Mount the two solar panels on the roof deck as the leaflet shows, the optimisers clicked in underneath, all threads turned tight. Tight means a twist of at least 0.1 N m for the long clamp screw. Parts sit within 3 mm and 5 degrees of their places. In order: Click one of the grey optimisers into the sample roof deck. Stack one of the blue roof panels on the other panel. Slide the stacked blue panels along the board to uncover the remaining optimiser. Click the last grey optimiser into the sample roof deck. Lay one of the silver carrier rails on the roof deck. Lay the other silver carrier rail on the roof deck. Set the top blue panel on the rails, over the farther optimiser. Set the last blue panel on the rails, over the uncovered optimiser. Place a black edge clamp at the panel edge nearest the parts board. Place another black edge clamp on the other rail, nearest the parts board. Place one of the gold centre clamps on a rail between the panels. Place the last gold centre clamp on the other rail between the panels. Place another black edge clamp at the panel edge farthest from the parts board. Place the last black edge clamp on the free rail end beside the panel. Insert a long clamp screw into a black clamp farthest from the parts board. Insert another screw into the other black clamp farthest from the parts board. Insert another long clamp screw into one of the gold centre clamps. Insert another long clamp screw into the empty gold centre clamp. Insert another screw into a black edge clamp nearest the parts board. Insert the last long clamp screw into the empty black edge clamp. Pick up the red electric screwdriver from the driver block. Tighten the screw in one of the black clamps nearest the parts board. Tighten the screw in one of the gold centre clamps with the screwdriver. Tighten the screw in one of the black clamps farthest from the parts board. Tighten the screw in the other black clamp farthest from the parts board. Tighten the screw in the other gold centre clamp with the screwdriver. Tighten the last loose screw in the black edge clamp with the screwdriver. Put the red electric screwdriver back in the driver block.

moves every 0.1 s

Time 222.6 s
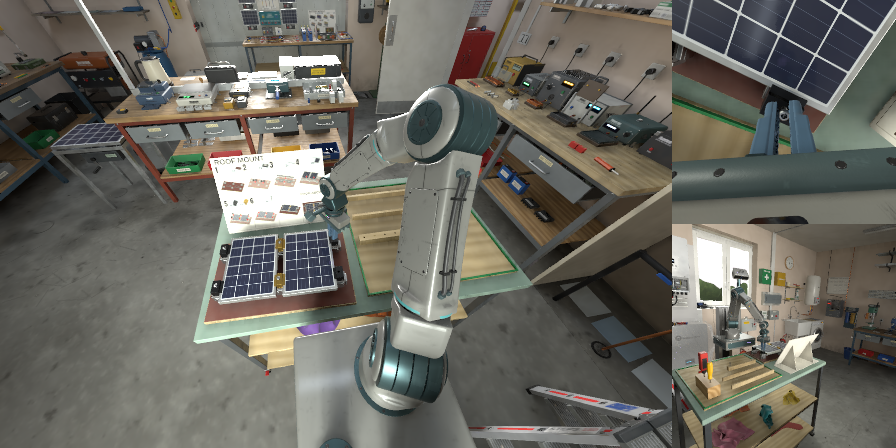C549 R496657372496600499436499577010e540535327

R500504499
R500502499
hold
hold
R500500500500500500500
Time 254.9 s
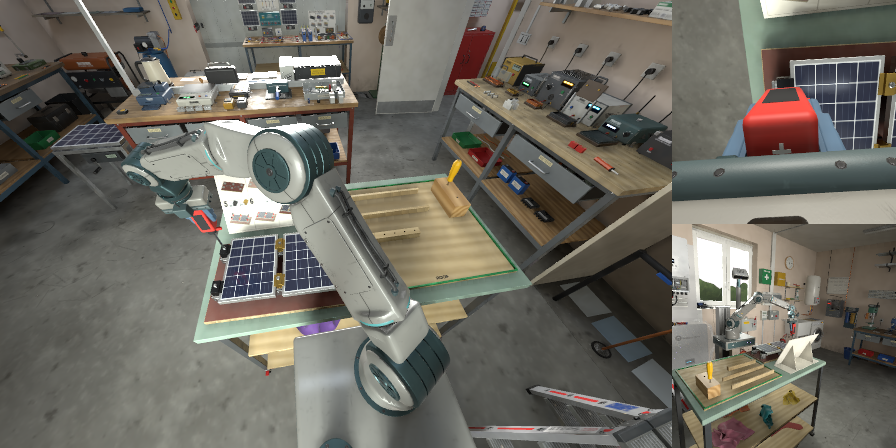C549 R401620360496597523599500517042e484543317

hold
hold
R500510500
hold
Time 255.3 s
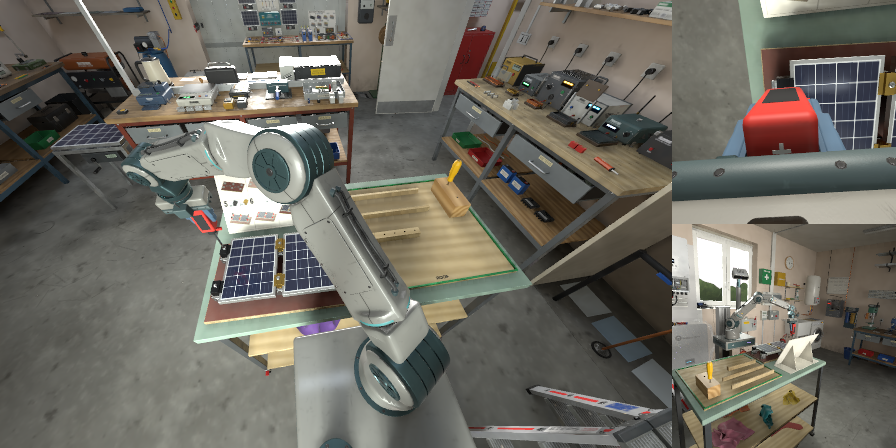C549 R402621360496597523599500517042e484543317

hold
hold
hold
hold
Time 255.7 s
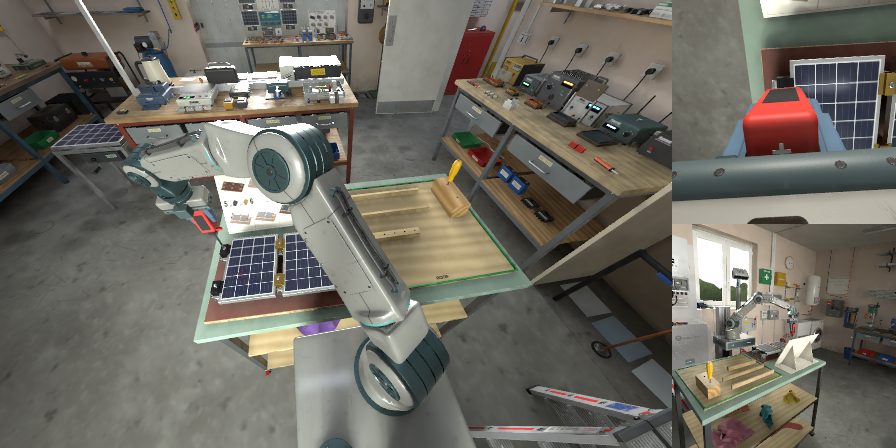C549 R402621360496597523599500517042e484543317

hold
R500509500
hold
R499509500
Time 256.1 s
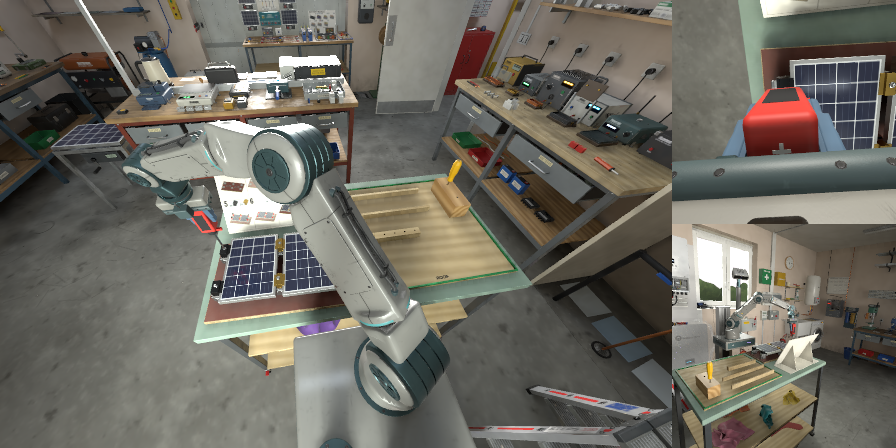C549 R402621360496597523599500517042e484543317

hold
R500509500
R500509500
hold
